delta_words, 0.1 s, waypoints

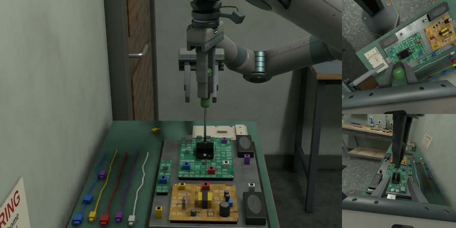R 69 484 1268, -6 47 -88, -100 0 6, 60. L 78 440 1196, 0 100 0, -42 0 -91, 33. Base. Camera 629, -1 39 92, 100 2 0

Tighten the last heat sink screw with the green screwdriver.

R right 0 tipaway 0 L left 1 down 2 near 2 cw 53 close 10 B500500500
